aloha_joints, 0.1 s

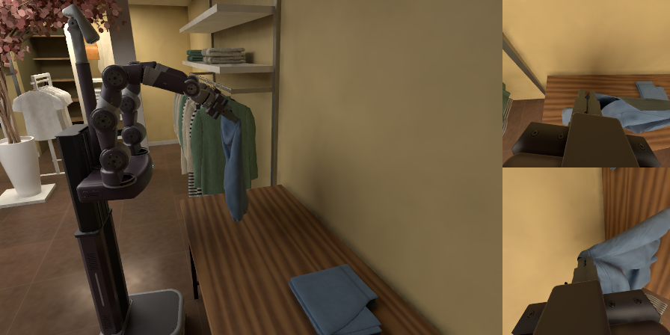R joints -6 -4 15 97 -1 20 86, 556 -143 612, 79 7 -61, -60 -15 -78, 3. L joints -4 -1 9 101 -1 19 1, 556 152 611, 79 -6 -61, -7 -100 0, 6. Torso joints 868. Base. Camera 414 -1397 877, 15 92 -36, 99 -17 -1
[-0.075, -0.018, 0.151, 1.763, -0.010, 0.336, 0.018, 0.07, -0.096, -0.075, 0.260, 1.693, -0.023, 0.354, 1.499, 0.03, 0.868, 0.000, 0.000, 0.000]

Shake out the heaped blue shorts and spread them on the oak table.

[-0.075, -0.018, 0.150, 1.763, -0.010, 0.337, 0.018, 0.06, -0.096, -0.075, 0.260, 1.693, -0.024, 0.353, 1.501, 0.02, 0.868, 0.000, 0.000, 0.000]
